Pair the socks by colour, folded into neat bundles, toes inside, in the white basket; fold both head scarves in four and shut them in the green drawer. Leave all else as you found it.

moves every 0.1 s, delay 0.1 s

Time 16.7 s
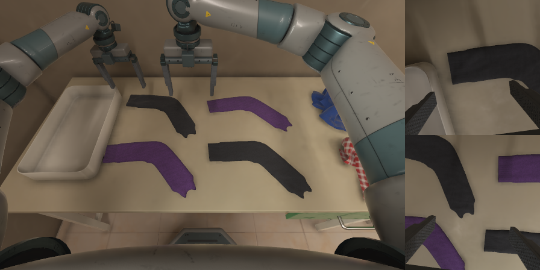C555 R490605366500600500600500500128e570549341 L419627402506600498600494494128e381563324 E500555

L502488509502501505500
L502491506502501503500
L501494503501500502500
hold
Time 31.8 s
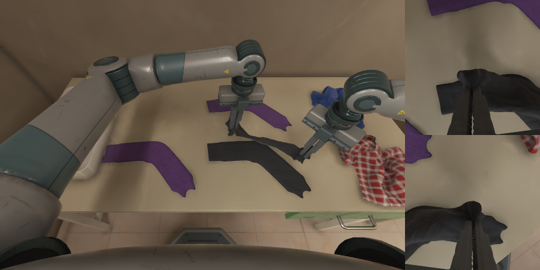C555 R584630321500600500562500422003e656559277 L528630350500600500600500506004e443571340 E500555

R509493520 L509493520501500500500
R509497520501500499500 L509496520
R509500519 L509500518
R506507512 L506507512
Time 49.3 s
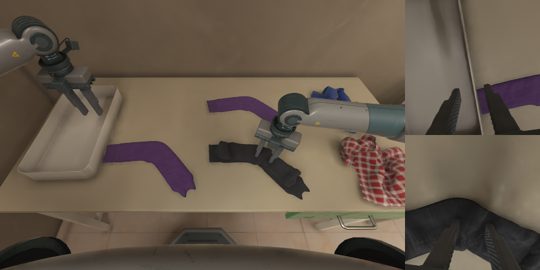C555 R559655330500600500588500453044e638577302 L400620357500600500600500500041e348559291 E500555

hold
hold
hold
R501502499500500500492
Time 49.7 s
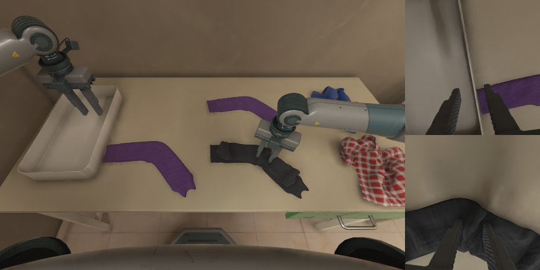C555 R559655330501600500588499453036e638577302 L400620357500600500600500500041e348559291 E500555

hold
hold
hold
R501503499500500500492
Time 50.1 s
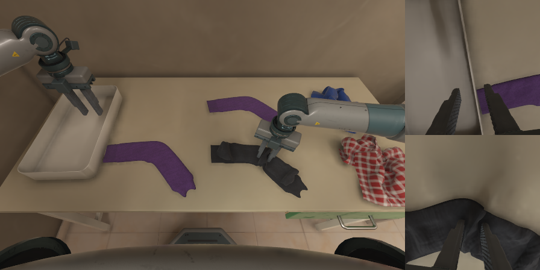C555 R559655330501600500588499453028e638577302 L400620357500600500600500500041e348559291 E500555

hold
R501502499
hold
R501502499500500500492
hold
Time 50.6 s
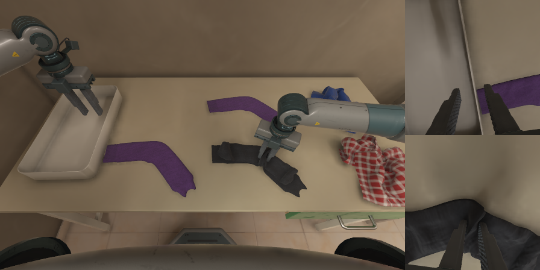C555 R559655330501600500588499453013e638577302 L400620357500600500600500500041e348559291 E500555

hold
hold
R501502499500500500495
hold
hold
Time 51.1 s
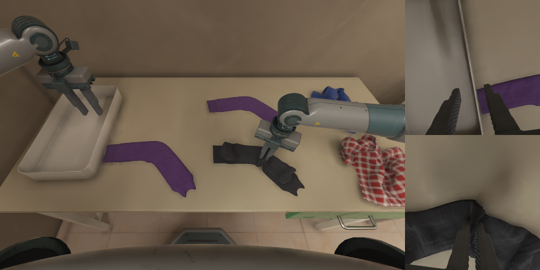C555 R559655330501600500588499453009e638577302 L400620357500600500600500500041e348559291 E500555

hold
R500503499
hold
R500502499
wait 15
R501503499
hold
R501502499
hold
hold
hold
hold
hold
hold
hold
hold
hold
hold
hold
hold
R501503499
hold
R501502499
hold
hold
hold
hold
hold
hold
hold
R501503499
hold
R500502499
hold
hold
hold
R501503499
R501502499
hold
hold
hold
hold
hold
R501503499
hold
hold
hold
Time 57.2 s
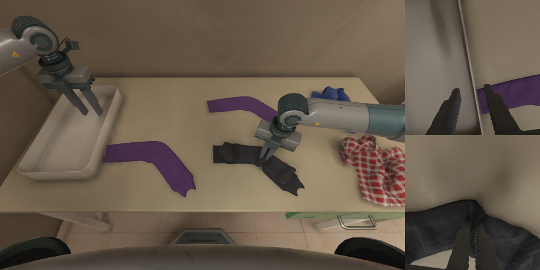C555 R559655330501600500588499453009e638577302 L400620357500600500600500500041e348559291 E500555

R501501499
R500495499
R500488500
R499482501
R498477501
R494473502501498500500
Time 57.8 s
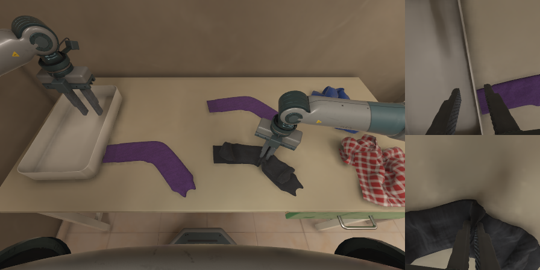C555 R559653330501600500588499453009e638576302 L400620357500600500600500500041e347559290 E500555

R489469504503496499500
R486467506505495498500 L500499499
R484467506506495498500
R484467506506495497500
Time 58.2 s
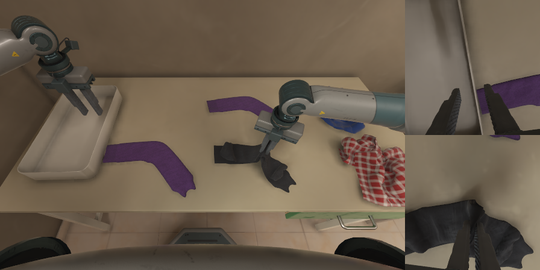C555 R556643332501600502590500456009e636572306 L400619357500600500600500500041e347559290 E500555

R483466506505494497500
R483466506505494497500
R483466506506494498500
R480468507506493498500
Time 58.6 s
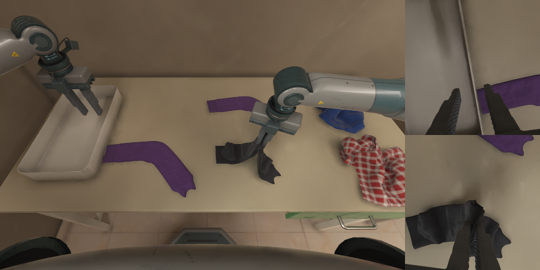C555 R551632334504600509592500462009e631567312 L400620357500600500600500500041e347559290 E500555

R476469508507492498500
R473470509507491498500e474482524
R472471510507491498500e471480524
R472471510508491498500
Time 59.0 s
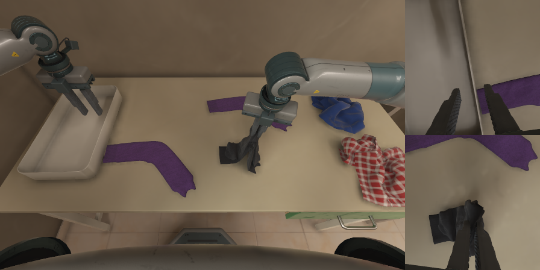C555 R543622337505598517595500469009e624562319 L400620357500600500600500500041e347559290 E500555

R472471510508491498500
R472470510508490499500e473469519 Le501501501
R472470510508490499500e473464517 Le501500502
R470471509508489499500e473465515
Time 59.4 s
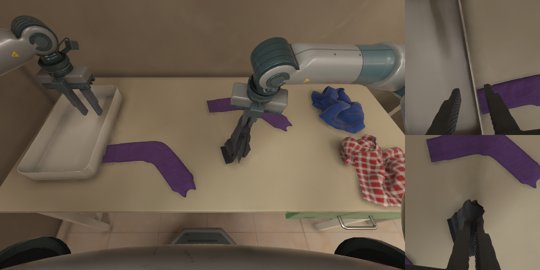C555 R535614340506597524598500478009e615555326 L400620357500600500600500500041e348559290 E500555

R468472509509489499500e471474515 Le501498502
R467472509510488499500
R468473509511488500500
R477481506
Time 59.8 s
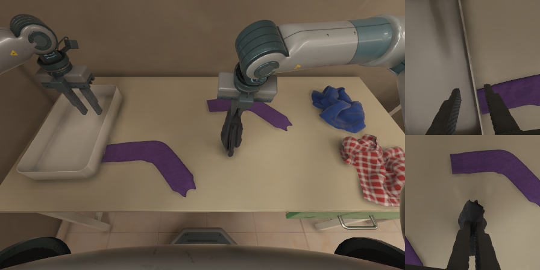C555 R524603344503594535600500491009e606544331 L400619357500600500600500500041e348558290 E500555

hold
hold
R500498499501499500500
hold
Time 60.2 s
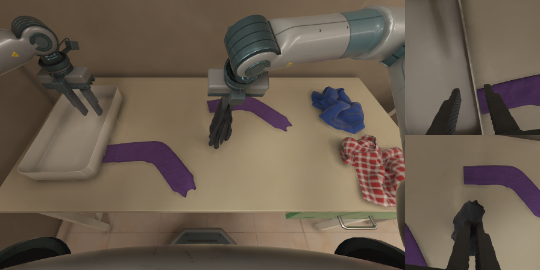C555 R518599346500591541600500499009e601542333 L400620357500600500600500500041e348559290 E500555

hold
hold
hold
hold
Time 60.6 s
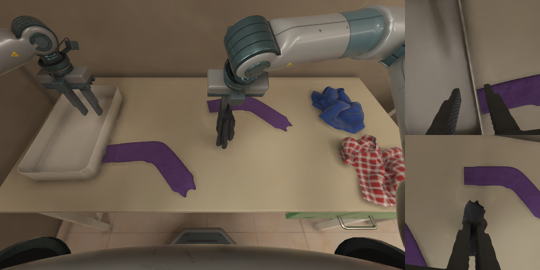C555 R518599346500591542600500499009e601542333 L400620357500600500600500500041e348559290 E500555

hold
hold
hold
hold
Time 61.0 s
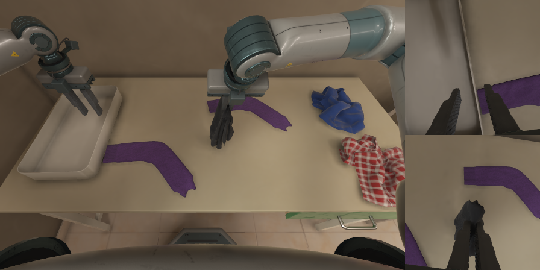C555 R518599346500591542600500499009e601542333 L400620357500600500600500500041e348559290 E500555

hold
hold
hold
R502501499
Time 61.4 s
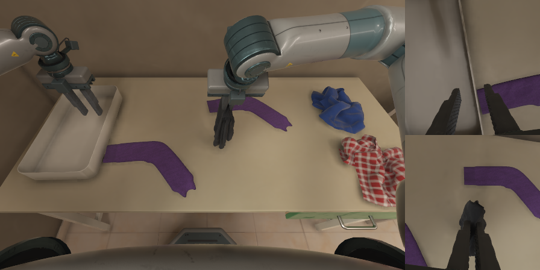C555 R518599346500591542600500499009e601542333 L400620357500600500600500500041e348559290 E500555

R505508497
R509516495
R514521495500500501500
R518522495499501503500
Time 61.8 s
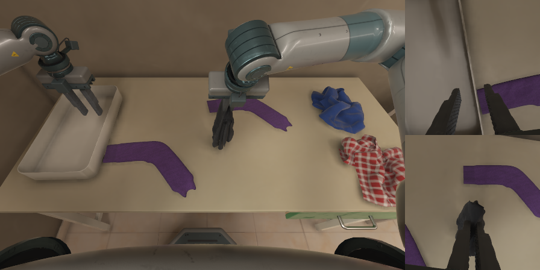C555 R519600345500591542600500499009e602543333 L400620357500600500600500500041e348559290 E500555

R521521496499501505500
R523522496498502506500
R525523496498503508500
R528526496497504509500
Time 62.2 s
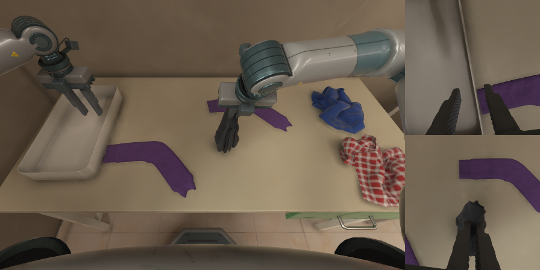C555 R525609344497591541600504498009e611550329 L400620357500600500600500500041e348559290 E500555

R530527496497504511500
R532528497497504511500
R534528497497505512500
R535529497496505513500
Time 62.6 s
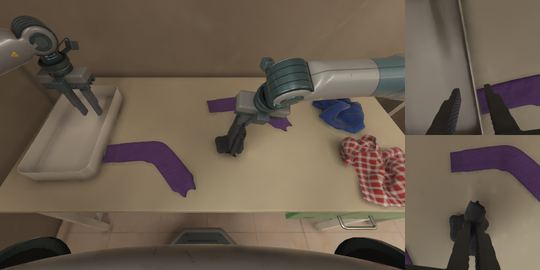C555 R534617343489592538599515493009e626558318 L400620357500600500600500500041e347559290 E500555

R535530496496505514500
R535530496496505514500
R536529497496506514500
R536528497496506514500
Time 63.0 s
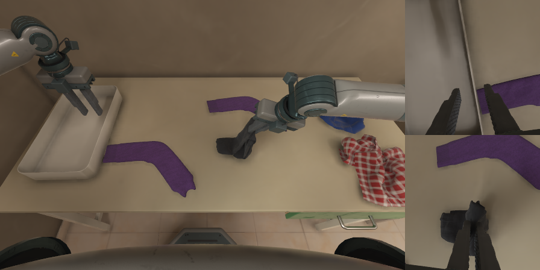C555 R543626343479591535595527488008e643565300 L400620357500600500600500500041e347559290 E500555

R535527497496506515500
R535527497496506515500
R533525497496506515500
R530524496495506515500
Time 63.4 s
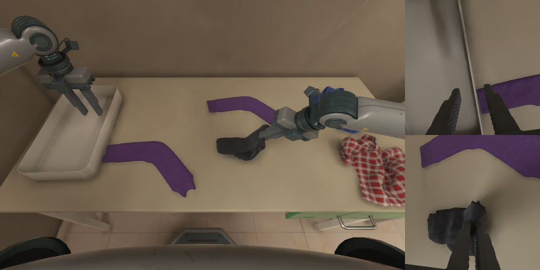C555 R556637342465588532588543479008e654567281 L400620357500600500600500500041e347559290 E500555

R528522497495506515500
R528522497496506515500
R530523497496506515500
R530523496496506514500
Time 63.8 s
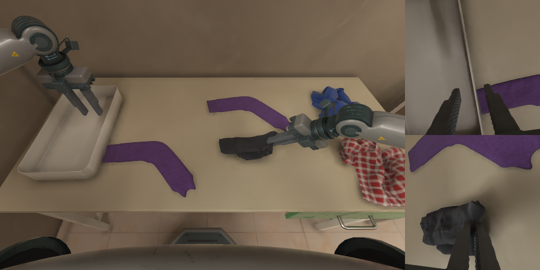C555 R565645341452583530578555471008e660566268 L400620357500600500600500500041e347559291 E500555

R523516498497505511500
R514509499
hold
hold
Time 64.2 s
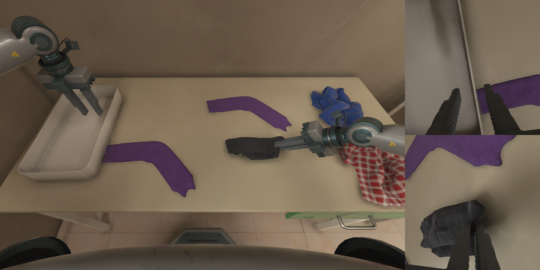C555 R573651341444577530569564465008e662565261 L400620357500600500600500500041e347559291 E500555

hold
hold
hold
R500498499500500500503
R499497499500500500514
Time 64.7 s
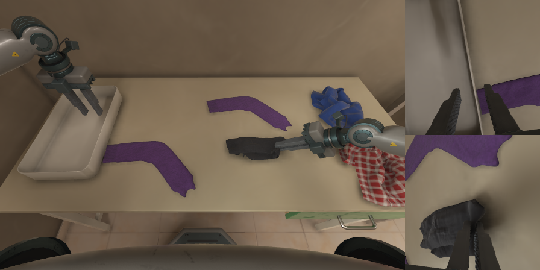C555 R574651341443577530568564464008e662565260 L400620357500600500600500500041e347559291 E500555

hold
R500496499501500500503
R503493498
R506490496500500500503
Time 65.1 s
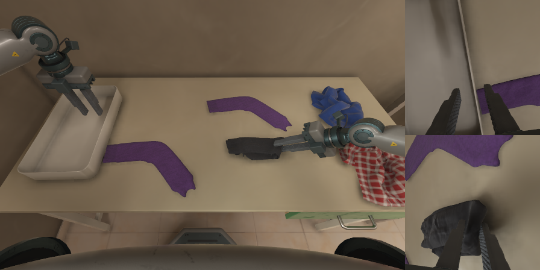C555 R574650340443577530568564464025e662565260 L400620357500600500600500500041e347559291 E500555

R508487495
R508486494500500500500
R509485494
R510484493500500500504
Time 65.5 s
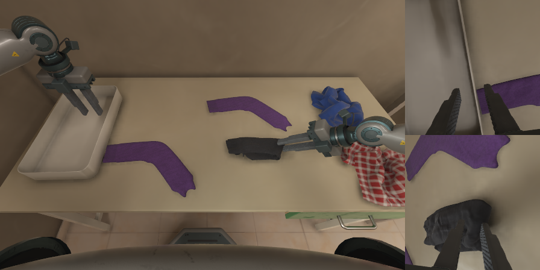C555 R576647339443577530568564464028e663563257 L400620357500600500600500500041e347559291 E500555

R511482493
R510482494500499499503
R504482497498496494500
R497483501496493489504
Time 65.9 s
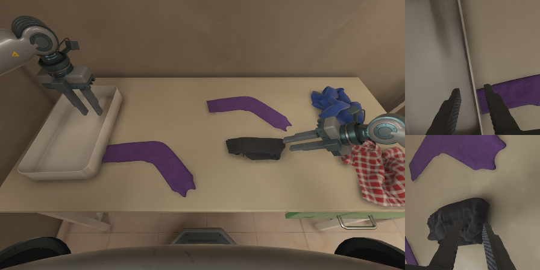C555 R579641337444577530568564465035e664559253 L400620357500600500600500500041e347559291 E500555

R493484505495491485500e493501533
R491485506494490483503
R491484507494490482500
R491484506494490482504
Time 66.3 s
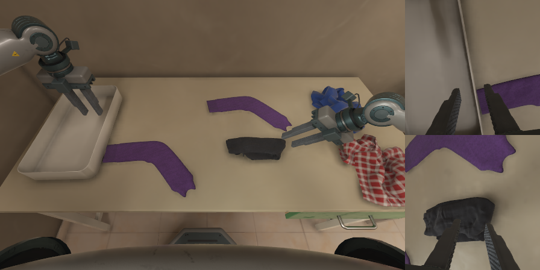C555 R577636339454586520581550469042e663559260 L400619357499600500600501500041e347559291 E500555

R491484506494490482500
R491484506494490482504
R490483507494489482500
R491484506495490483500
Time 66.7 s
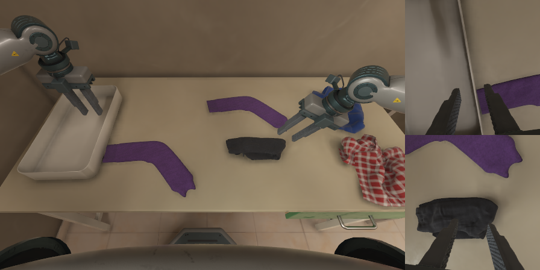C555 R574631341470595509592531476050e658559275 L400619357499600500600501500041e347559291 E500555

R494488504496493487500
R497493502
hold
hold
